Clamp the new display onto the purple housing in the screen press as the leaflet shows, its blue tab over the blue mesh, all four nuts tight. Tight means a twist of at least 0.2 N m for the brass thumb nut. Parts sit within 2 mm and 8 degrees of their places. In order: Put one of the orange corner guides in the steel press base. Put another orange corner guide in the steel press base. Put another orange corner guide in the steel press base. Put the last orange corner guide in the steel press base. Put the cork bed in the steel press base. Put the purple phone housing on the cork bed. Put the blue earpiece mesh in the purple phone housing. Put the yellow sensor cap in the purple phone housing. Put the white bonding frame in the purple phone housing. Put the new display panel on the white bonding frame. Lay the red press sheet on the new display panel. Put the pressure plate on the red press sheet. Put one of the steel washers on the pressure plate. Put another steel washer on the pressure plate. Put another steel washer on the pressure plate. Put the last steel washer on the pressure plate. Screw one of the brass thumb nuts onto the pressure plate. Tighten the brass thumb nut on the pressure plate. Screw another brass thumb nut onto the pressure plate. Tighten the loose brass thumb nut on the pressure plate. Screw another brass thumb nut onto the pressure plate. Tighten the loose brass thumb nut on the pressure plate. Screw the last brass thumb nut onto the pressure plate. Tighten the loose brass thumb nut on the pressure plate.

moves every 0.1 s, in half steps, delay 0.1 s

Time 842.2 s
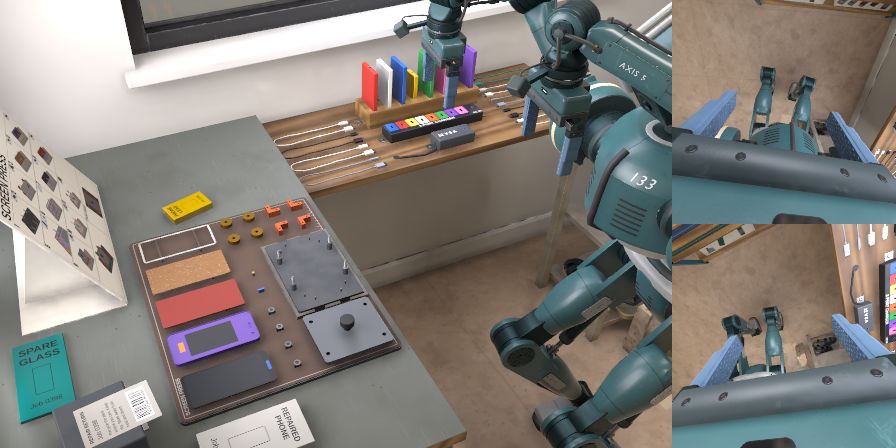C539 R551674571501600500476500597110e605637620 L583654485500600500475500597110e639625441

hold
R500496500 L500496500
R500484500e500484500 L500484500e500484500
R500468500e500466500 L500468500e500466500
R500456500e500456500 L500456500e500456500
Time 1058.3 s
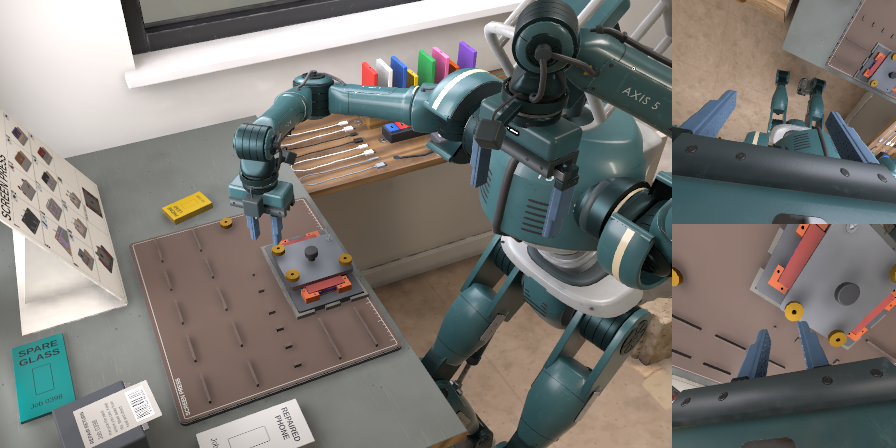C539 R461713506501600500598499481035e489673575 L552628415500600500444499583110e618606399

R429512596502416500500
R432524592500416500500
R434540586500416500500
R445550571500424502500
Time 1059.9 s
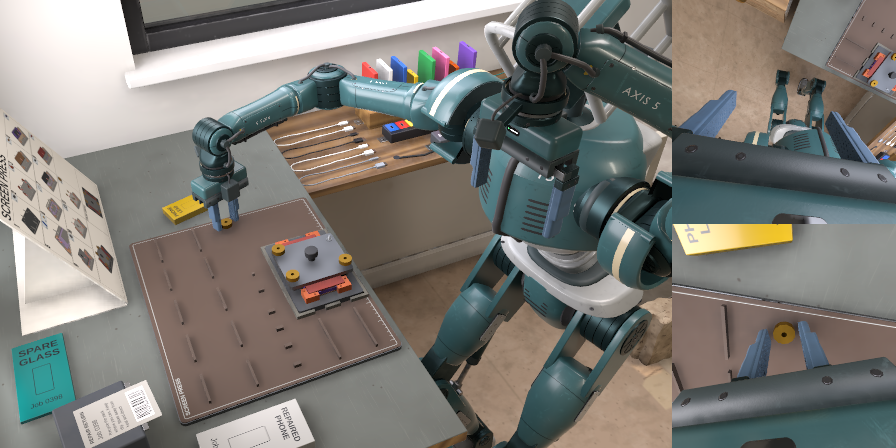C539 R439732534501600501569499572035e494676585 L552628415500600500444499583110e618606399

R500500500
hold
R500500500500502500484
hold
hold
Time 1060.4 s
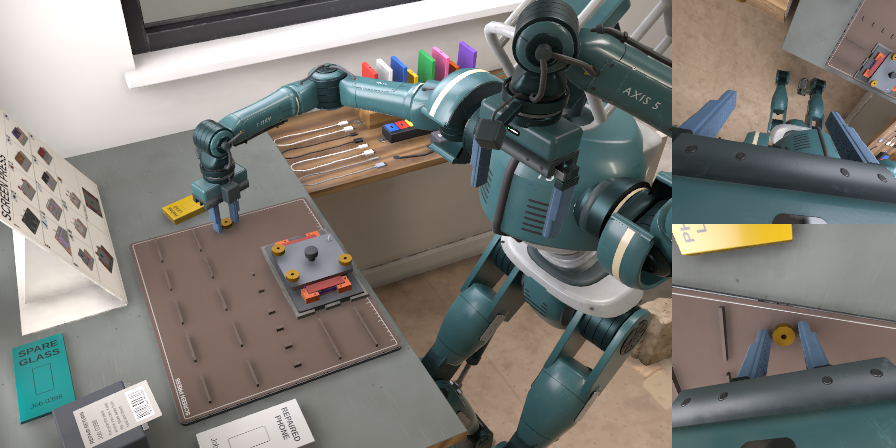C539 R439732534501600501570499572029e494676585 L552628415500600500444500583110e618606399

hold
R500496500500498500500
R502478498500488500495
R510456497500472500500
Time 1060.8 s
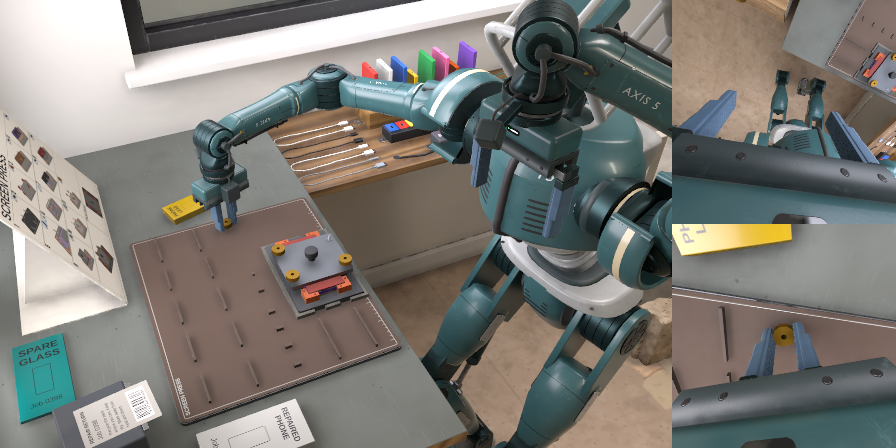C539 R439731534501600501568499573024e494675585 L552628415500600500444500583110e618606399

R535440486502444500500
R562436476502420498500
R584448468500410498500e513478521
R595466462500406498500
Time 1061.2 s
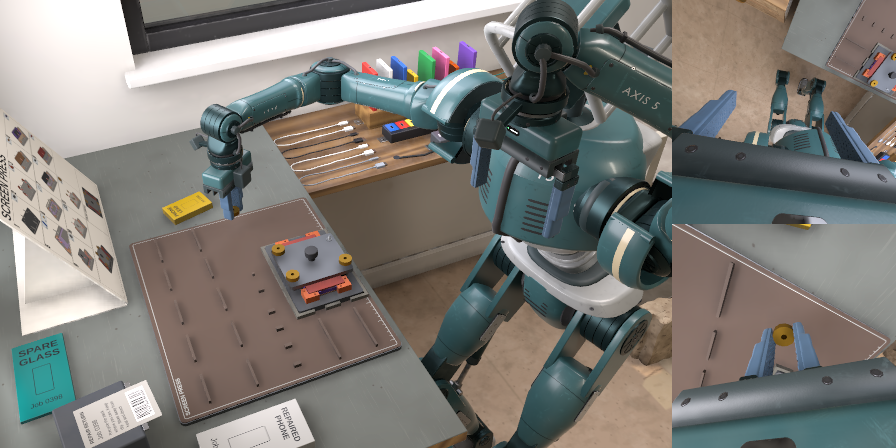C539 R448719530500600501528499596024e496672588 L552628415500600500444500583110e618606399

R601480461500406498500
R603490461500406498500
R605496461500406498500
R605500459500406498500
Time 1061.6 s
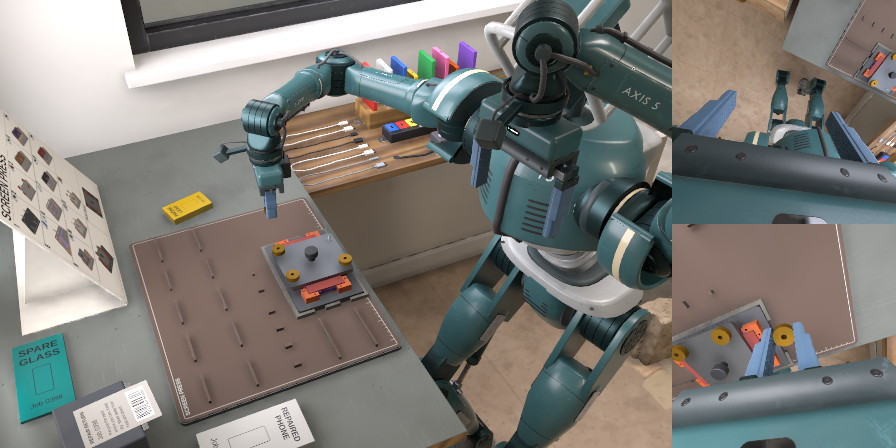C539 R470715522500600501458499591024e498671591 L552628415500600500444500583110e618606399

R603506459500406498500
R597512460500410498500
R570522471500432498500
R537528484500460498500
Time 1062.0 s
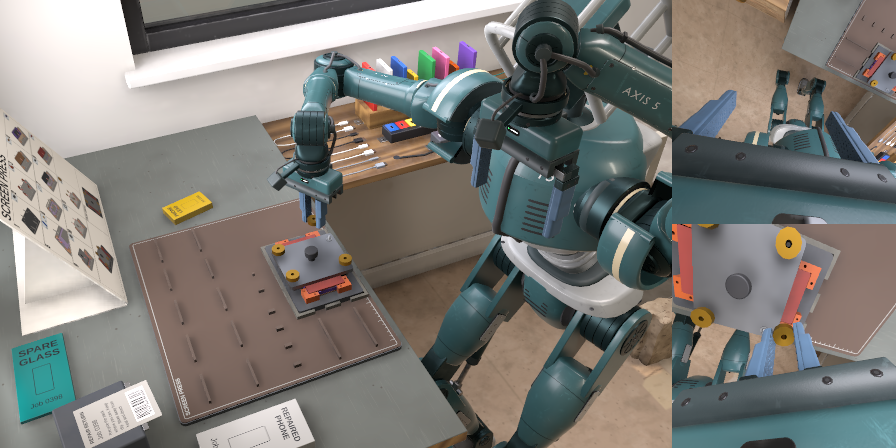C539 R491716513499600501411499545024e496672587 L552628415500600500444500583110e618606399

R514520495500482498500
R504506498
hold
hold
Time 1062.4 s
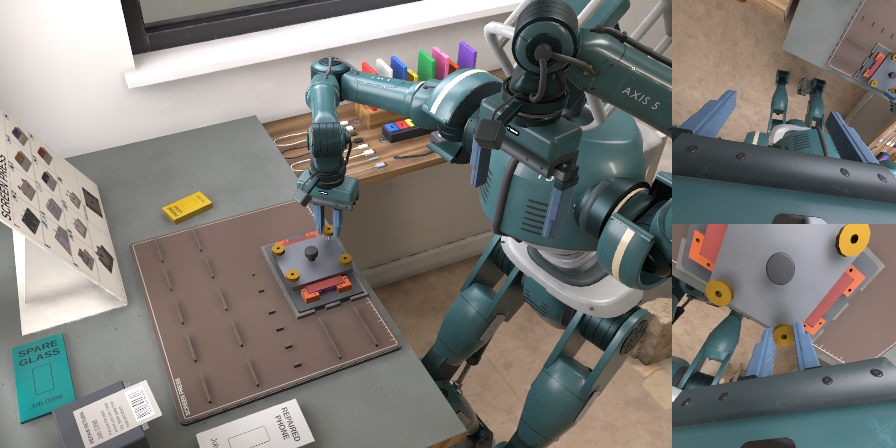C539 R494719512500600501406500533024e495673587 L552628415500600500444500583110e618606399

R500506500
R500512500
R500512500
R500508500
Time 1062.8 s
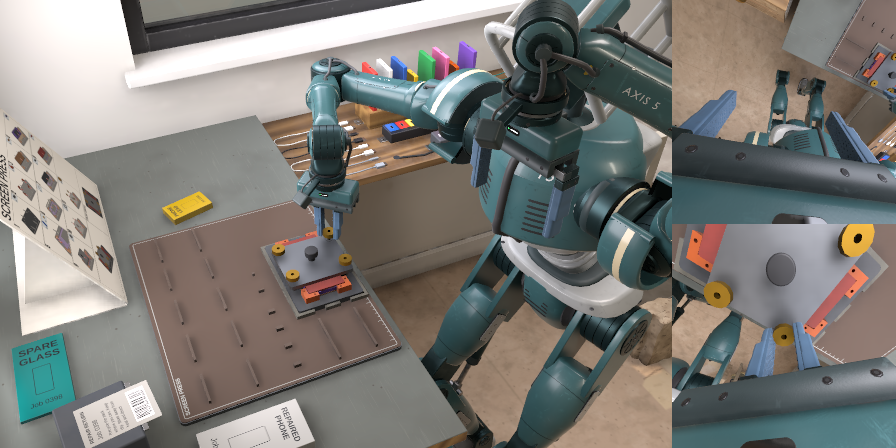C539 R494721512500600501406500533024e495674587 L552628415500600500444500583110e618606399

R500504500
hold
hold
R500502500498548500507
R500500500498596500500e502494500
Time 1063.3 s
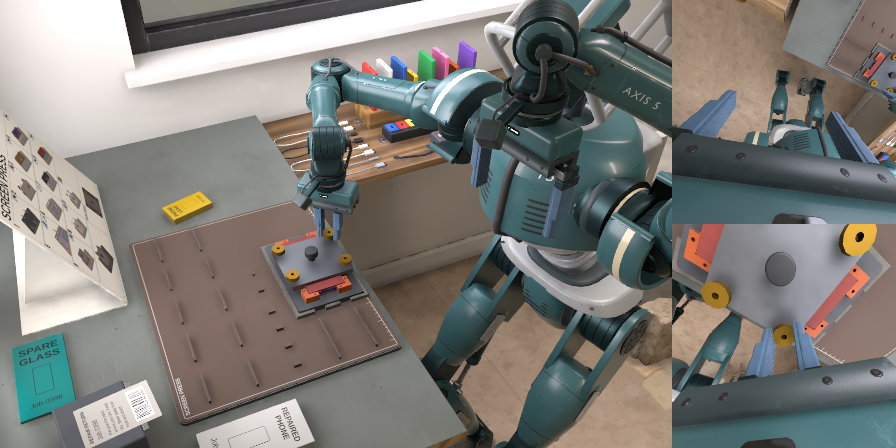C539 R494721512501600500411500546024e496674587 L552628415500600500444499583110e618606399

R500500500500616500500
R500500500500616500500
R500500500500616500500
R500500500500616500500
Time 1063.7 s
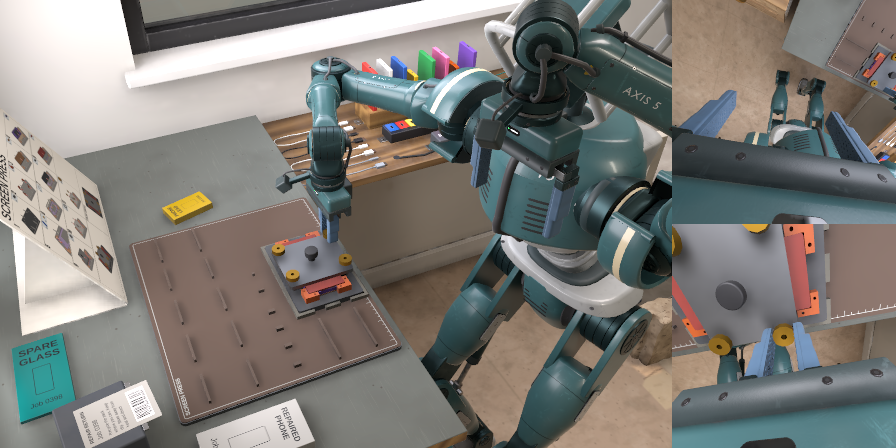C539 R494721512501600501478499598024e496673587 L552628415500600500444499583110e618605399

R500500500500616500500
R500500500500618500500
R500500500500618500500e500492502
R500500500500616500500
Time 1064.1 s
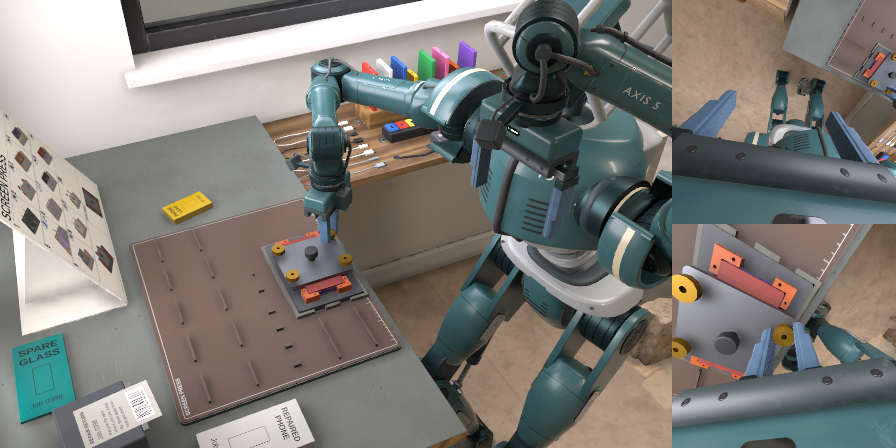C539 R494721512501600501562499579024e496673587 L552628415500600500444499583110e618606399

R500500500500616500500
R500500500500616500500
R500500500500616500500
R500500500500616500500
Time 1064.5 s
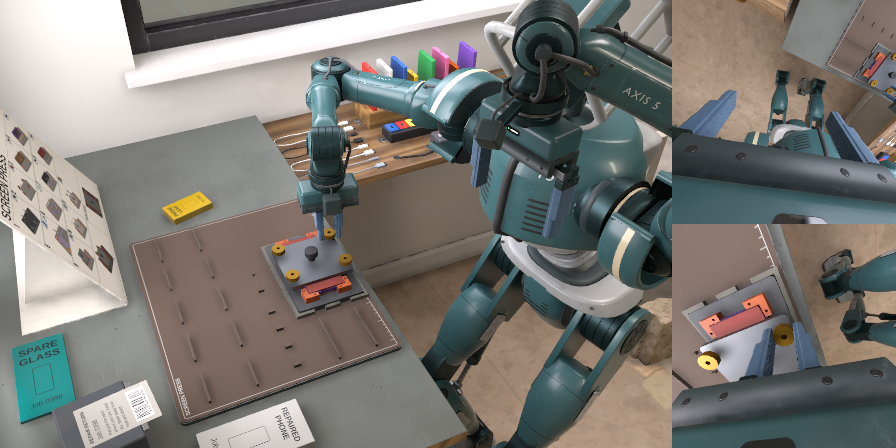C539 R494721512501600500600499503024e496673587 L552628415500600500444499583110e618606399

R500500500500618500500
R500500500500616500500
R500500500500616500500
R500500500500616500500e500492500
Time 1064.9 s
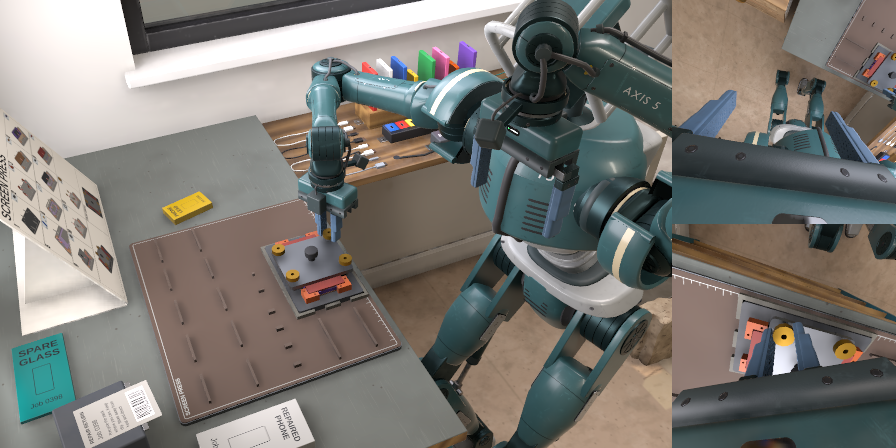C539 R494722512501600500566499425024e496674587 L552628415500600500444499583110e618606399

R500500500500616500500
R500500500502616500500
R500500500502618500500
R500500500500618500500
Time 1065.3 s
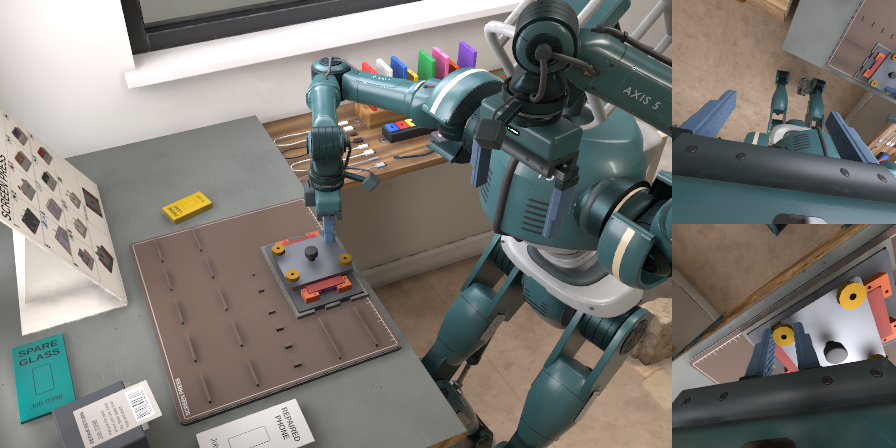C539 R494722512501600500484501401024e496673587 L552628415500600500444500583110e618605399

R500500500500618500500
R500500500500616500500
R500500500500616500500
R500500500500608500500
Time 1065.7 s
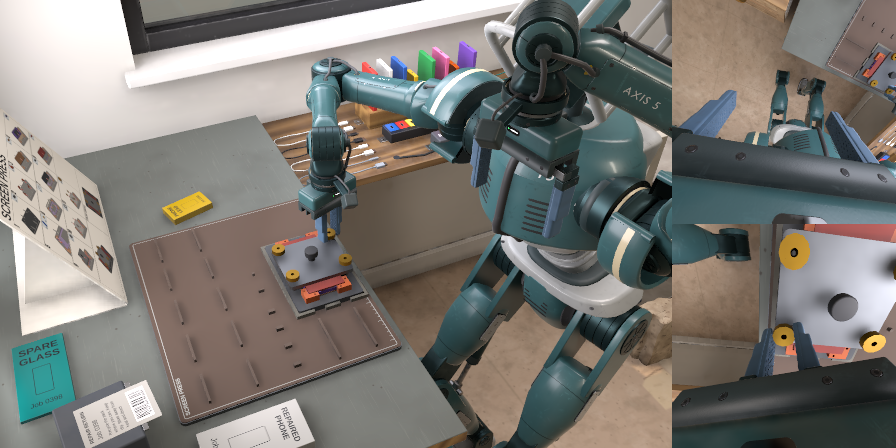C539 R494722512501600500414501449024e496674587 L552628415500600500444499583110e618606399

R500500500500568500500
R500500500500524500500
hold
hold
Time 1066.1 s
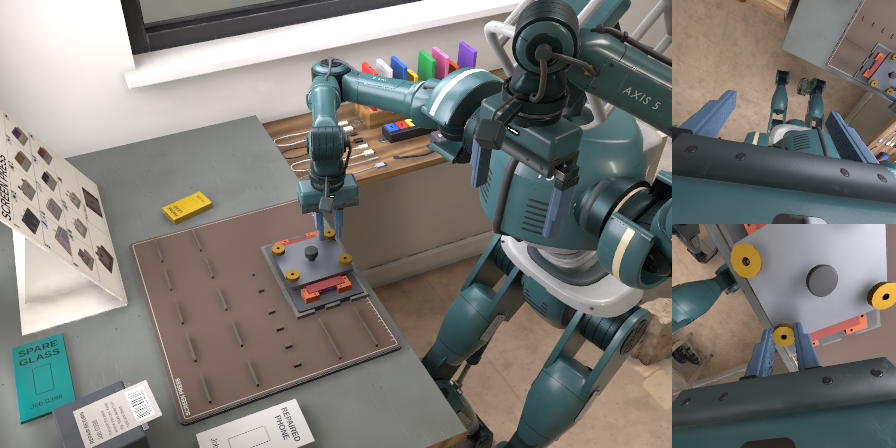C539 R494722512501600500403501478024e496674587 L552628415500600500444499583110e618606399

R500500500500452500510e500494502
R500500500500402500508
R500500498500384500500
R500500498500382500500
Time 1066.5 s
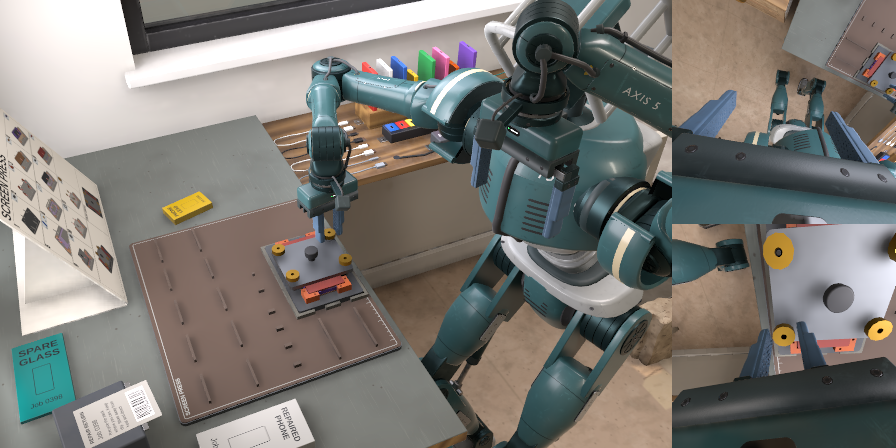C539 R494722512501600500431501428032e496674587 L552628415500600500444499583110e618606399

R500500500500380500500
R500500500500382500500
R500500500500382500500e500494502
R500500500500382500500
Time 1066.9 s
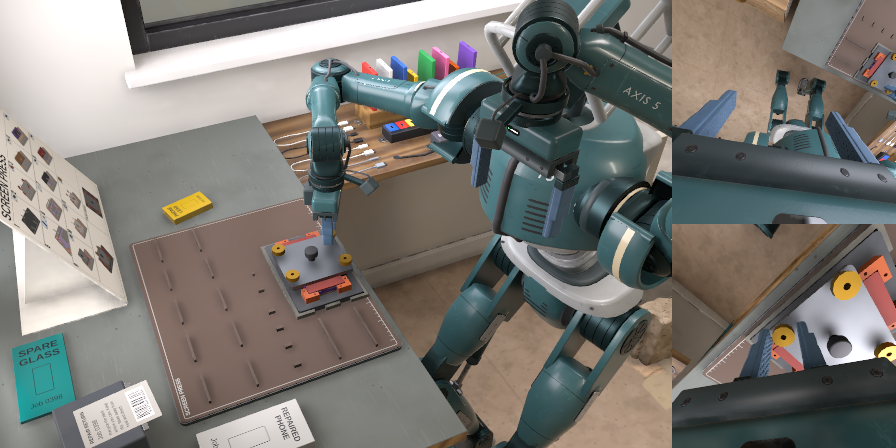C539 R494722512501600501513500401032e496674587 L552628415500600500444500583110e618605399

R500500500500382500500
R500500500498382500500
R500500500498382500500
R500500500500380500500
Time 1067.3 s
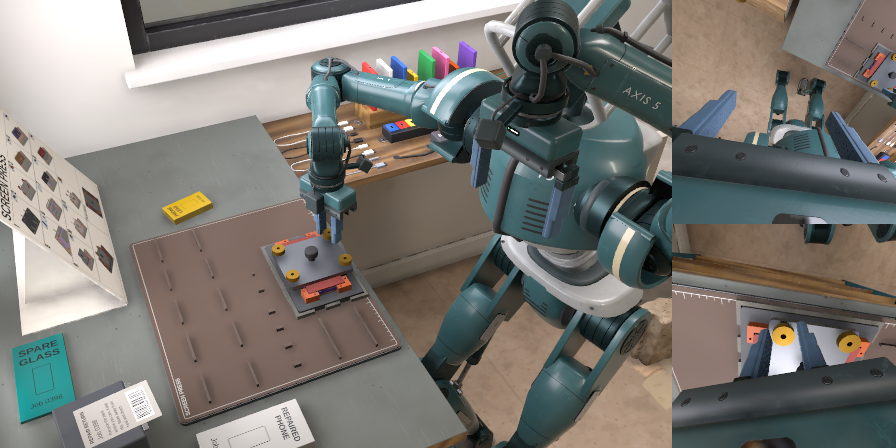C539 R494722512501600500585499448032e496674587 L552628415500600500444499583110e618605399

R500500500500382500500
R500500500500382500500e500494502
R500500500500382500500
R500500500500382500500
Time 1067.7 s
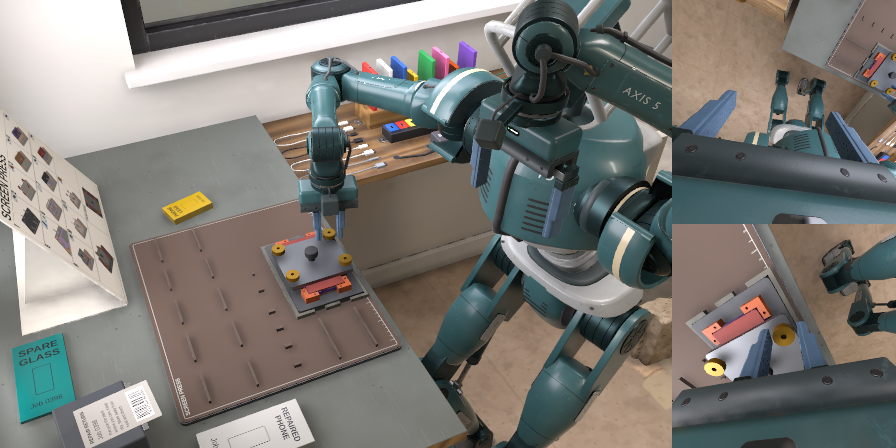C539 R494722512501600500594499534032e496673587 L552628415500600500444499583110e618605399

R500500500500382500500
R500500500500382500500
R500500500500382500500
R500500500500382500500
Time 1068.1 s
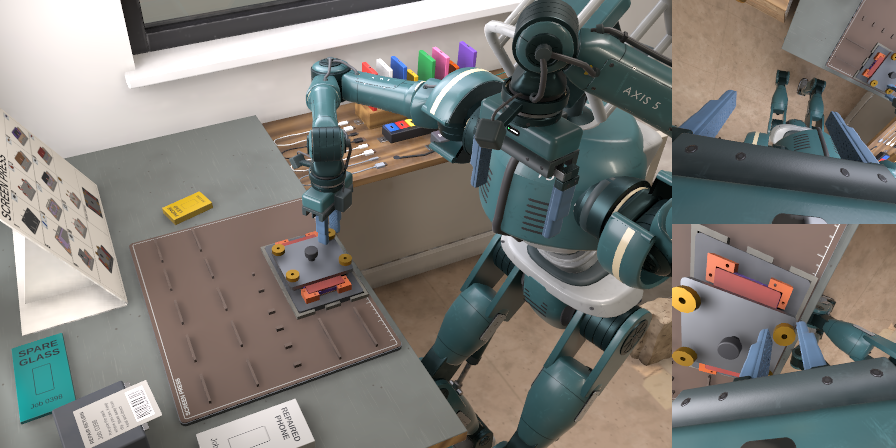C539 R494722512501600500532499595032e496674587 L552628415500600500444499583110e618605399

R500500500500382500500e500496500
R500500500500382500500
R500500500500382500500
R500500500500382500500
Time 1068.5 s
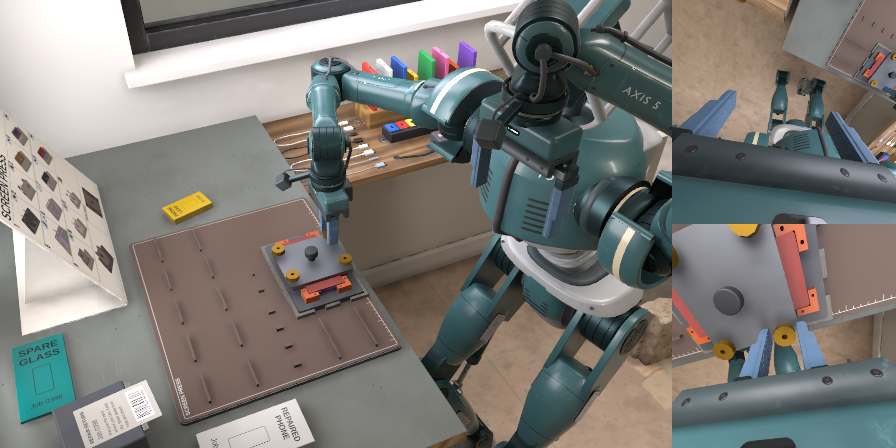C539 R495722512501600500446500584032e496673587 L552628415500600500444500583110e618605399

R500500500500382500500
R500500500500390500500
R498500500500432500500
R498500500502476500500
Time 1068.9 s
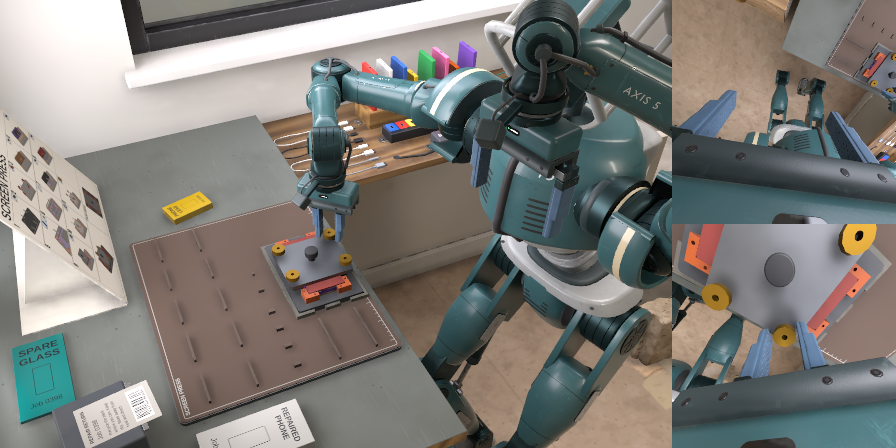C539 R494722512501600500404501527032e496674587 L552628415500600500444499583110e618605399

hold
R500500500500500500500
hold
hold
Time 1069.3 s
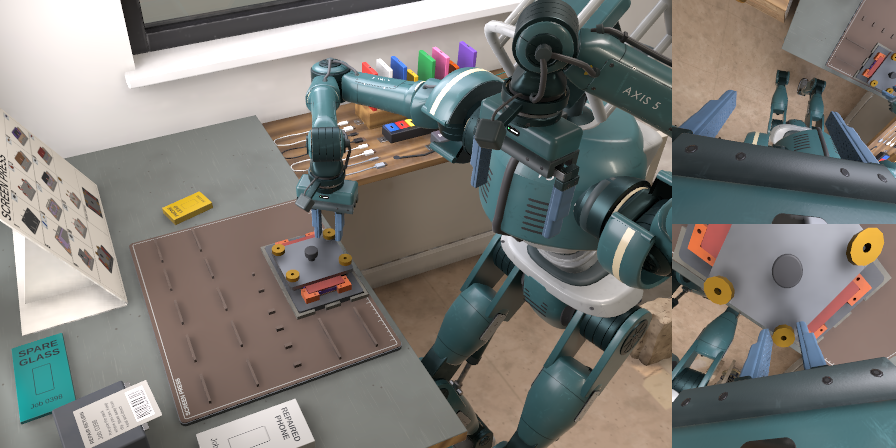C539 R494722512501600501403501525032e496674587 L552628415500600500444499583110e618605399

R502500500500550500489e500492502
R502500500500598500500
R500500500500614500500
R500500500500616500500
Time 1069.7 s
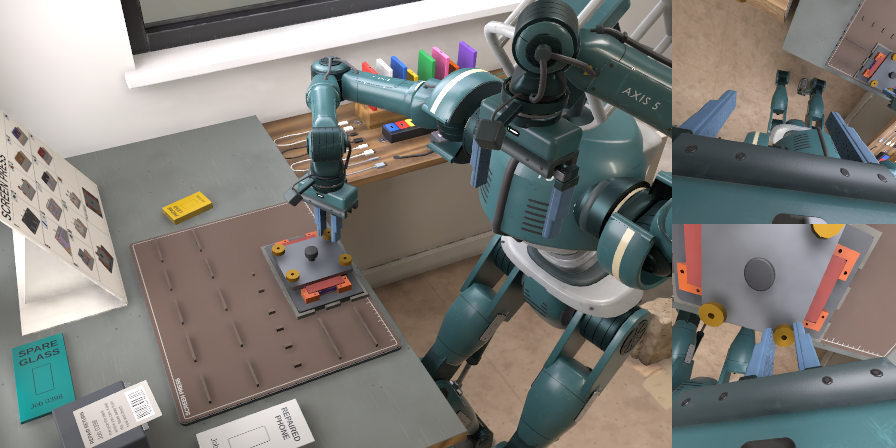C539 R494722512501600501432500574024e496673587 L552628415500600500444500583110e618606399

R500500500500616500500
R500500500500618500500
R502500500500618500500
R502500500500616500500e500492500
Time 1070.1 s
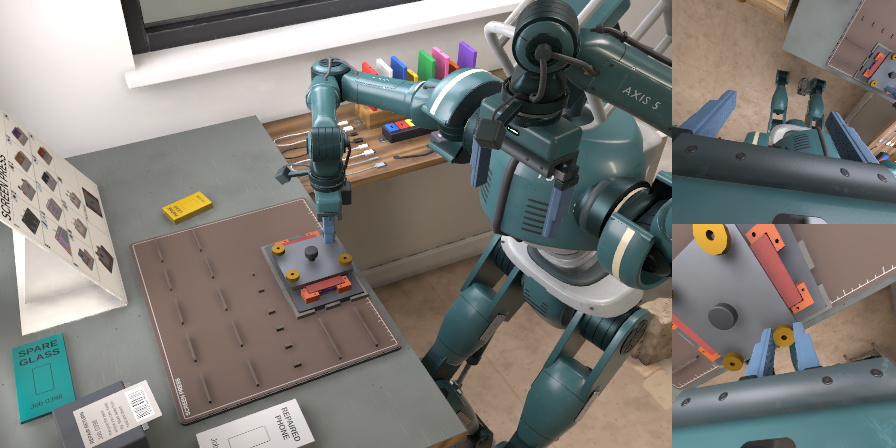C539 R494722512501600501514499599024e496674587 L552628415500600500444500583110e618606399

R502500500500616500500
R500500500500618500500
R500500498500616500500
R500500498500616500500
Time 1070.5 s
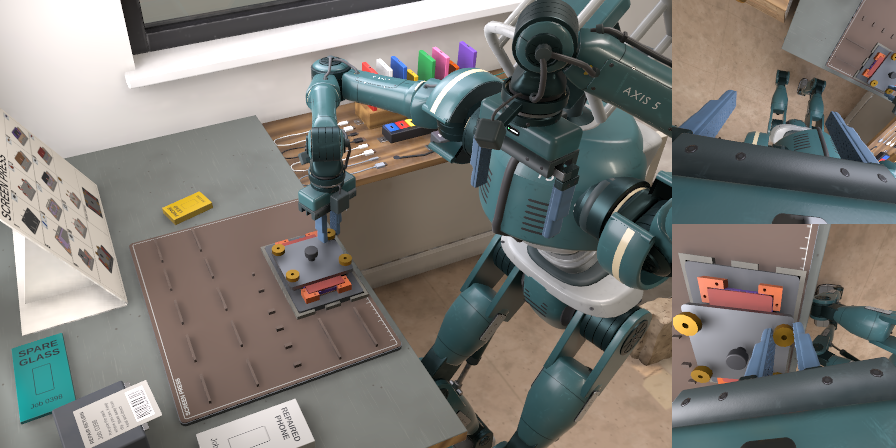C539 R494722512501600501585499552024e496673587 L552628415500600500444500583110e618606399

R500500498500616500500
R500500498500618500500
R500500498500618502500
R500500498500616502500
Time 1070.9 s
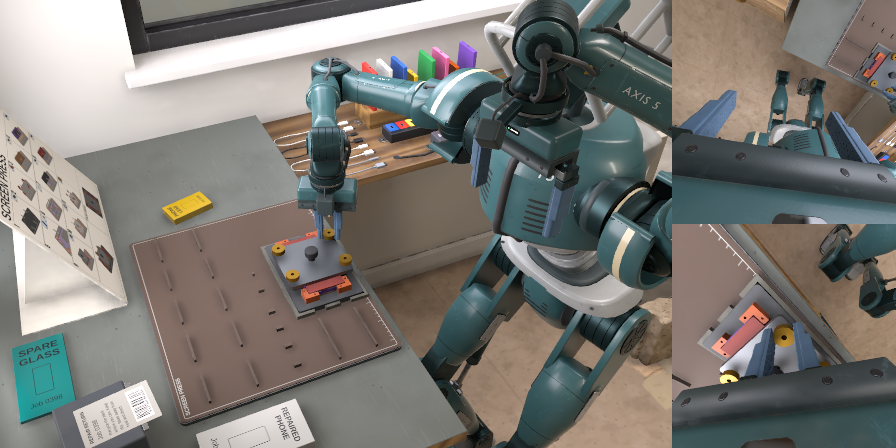C539 R494722512501600501594499467024e496674587 L552628415500600500444500583110e618606399

R500500498500616500500
R500500498500616500500e500496502
R500500498500616500500
R500500498500618500500
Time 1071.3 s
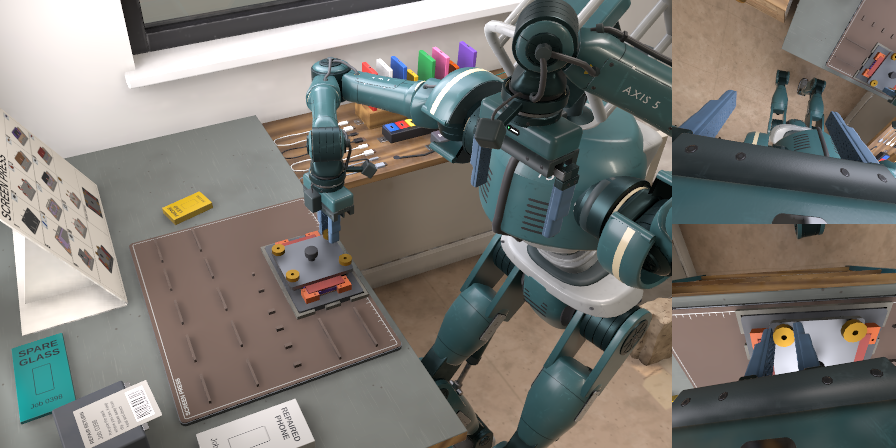C539 R495722512501600500535500406024e496673587 L552627415500600500444499583110e618605399

R498500500500616500500
R498500500500616500500
R500500500500618500500
R500500500500618500500e500496500
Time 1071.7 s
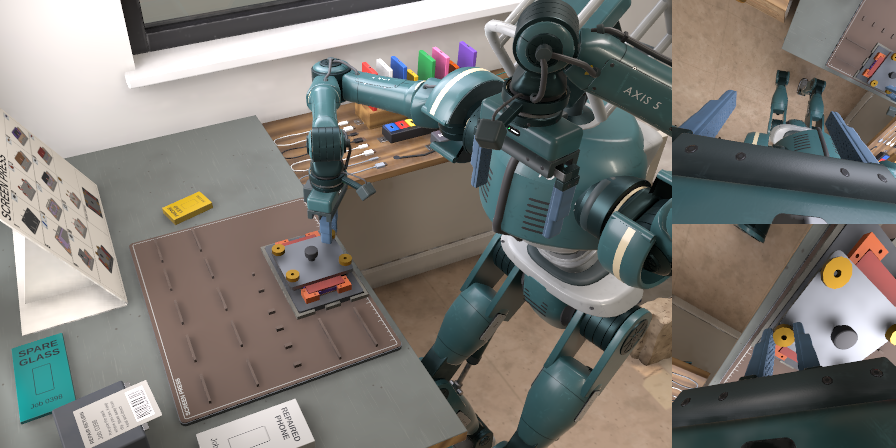C539 R495722512501600500450501413024e496674587 L552628415500600500444499583110e618605399

R500500500500616500500
R500500500500608500500
R500500500500568500500
R500500500500524500500
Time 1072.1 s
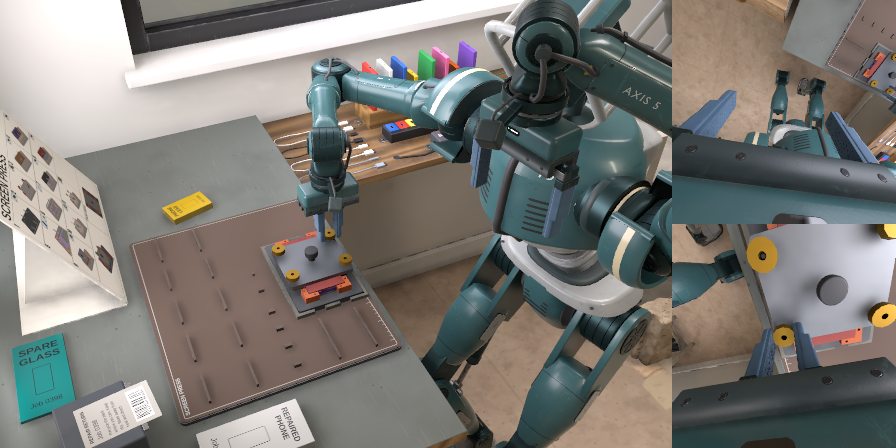C539 R494722512501600500405501468024e496674587 L552628415500600500444499583110e618605399

hold
hold
R500500500500492500510
R500500500502452500508
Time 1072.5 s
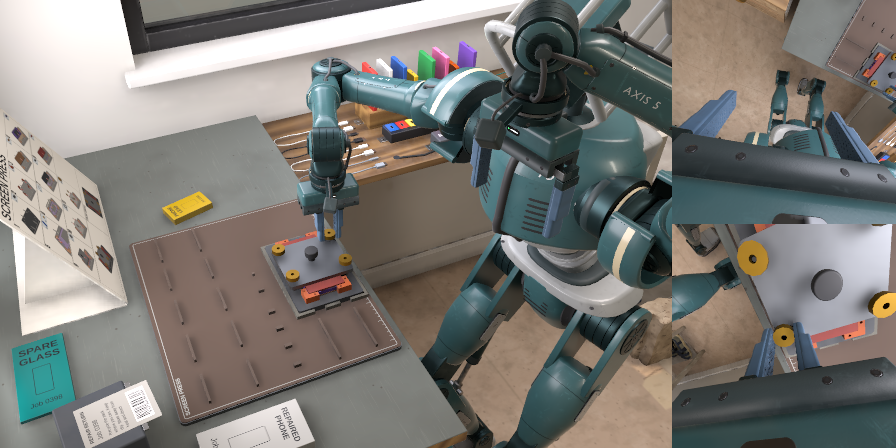C539 R494722512501600500405501468029e496674587 L552628415500600500444499583110e618605399

R500500500502408500500
R500500500500388500500
R500500500500382500500e500492502
R500500500500382500500
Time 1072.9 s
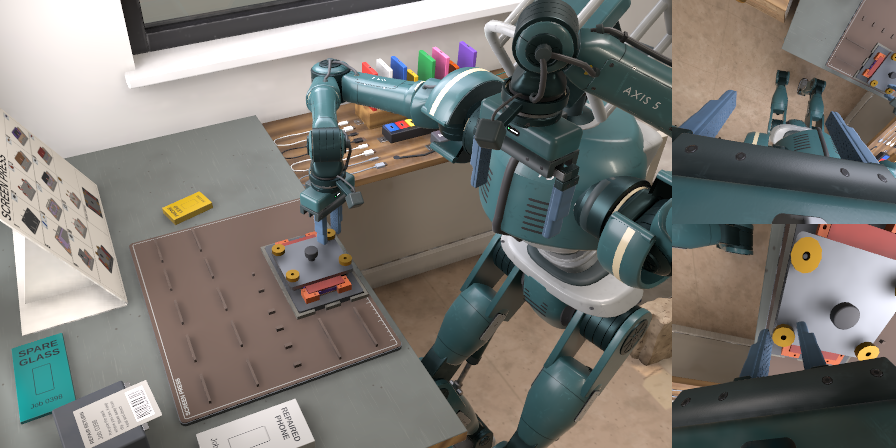C539 R495722512501600501455501411032e496674587 L552628415500600500444499583110e618605399

R500500500500384500500
R500500502500384500500
R500500500500382500500
R500500500500384500500
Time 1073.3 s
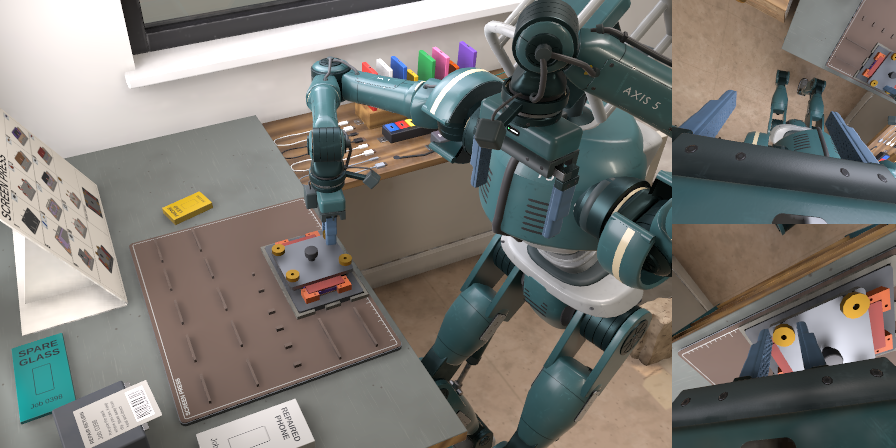C539 R495722512501600501540500409032e496674587 L552628415500600500444499583110e618606399

R500500500500384500500
R500500500500384500500
R500500500500384500500e500494500
R500500500500384500500
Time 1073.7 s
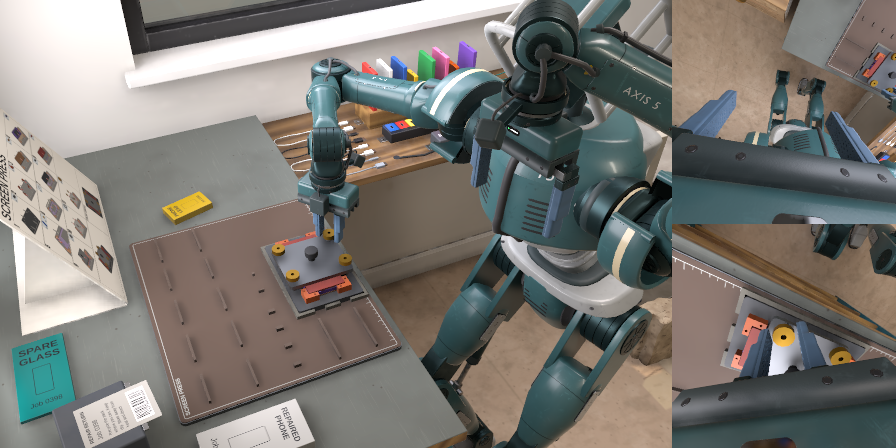C539 R495722512501600500596500473032e496673587 L552628415500600500444500583110e618606399

R500500500500384500500
R500500500500384500500
R500500500500384498500
R500500500500384498500
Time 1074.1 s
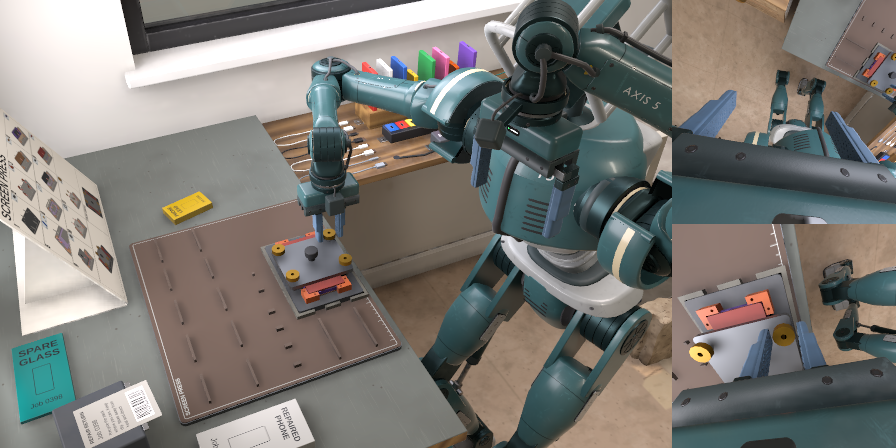C539 R495722512501600500582499557032e496674587 L552628415500600500444500583110e618606399

R500500500500384500500
R500500500500382500500e500496502
R500500500500382500500
R498500500500384500500
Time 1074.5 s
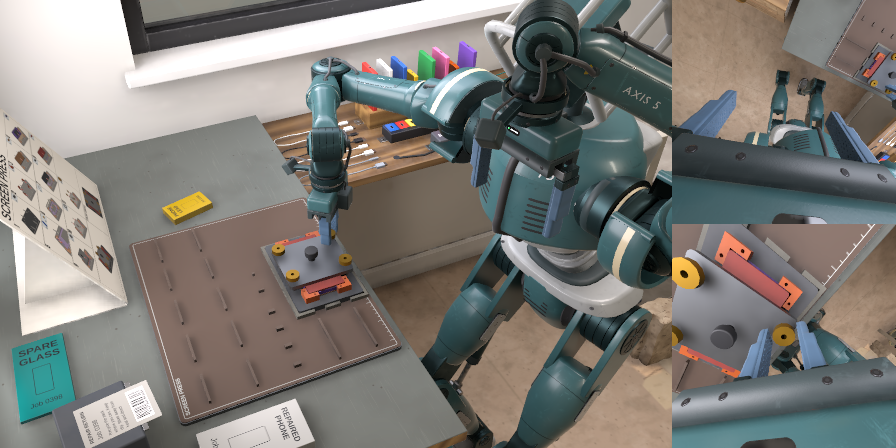C539 R495722512501600500508500600032e496673587 L552627415500600500444499583110e618605399

R500500500500384500500
R500500500500384500500
R500500500500384500500
R500500500500384500500e500496502
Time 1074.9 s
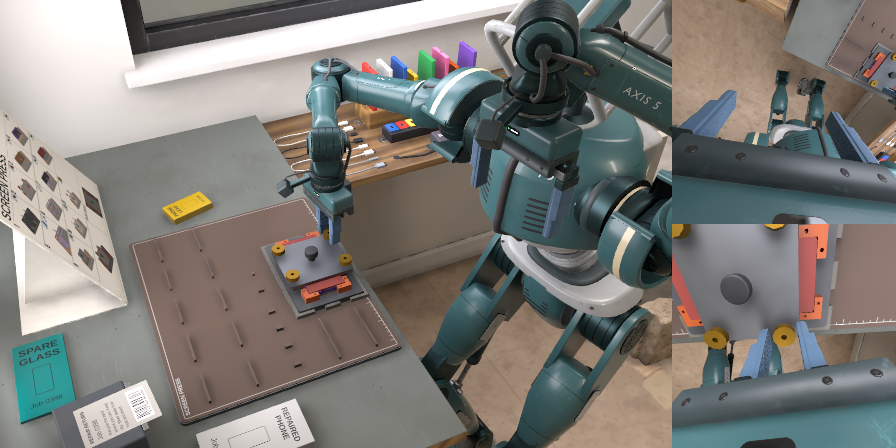C539 R494722512501600500429500570032e496674587 L552628415500600500444499583110e618605399

R500500500500392500500
R500500500500432500500
hold
R500500500500496500500
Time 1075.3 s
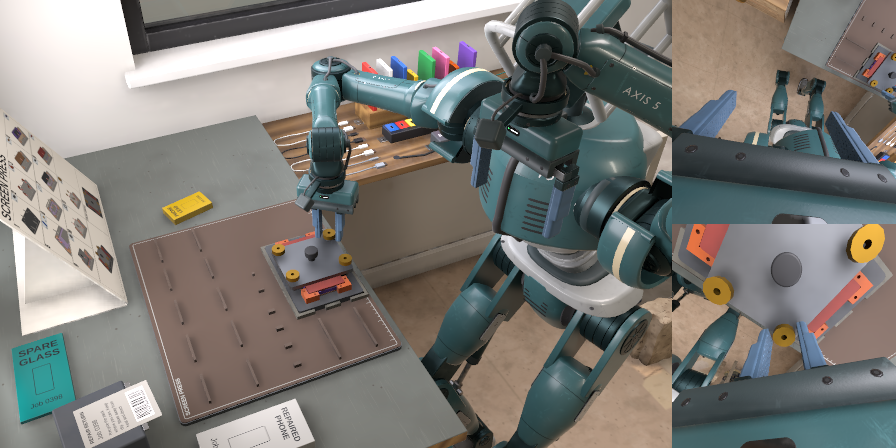C539 R494722512501600500403501525032e496673587 L552628415500600500444499583110e618605399

hold
hold
R500500500500550500489
R500500500500598500500
R500500500500614500500
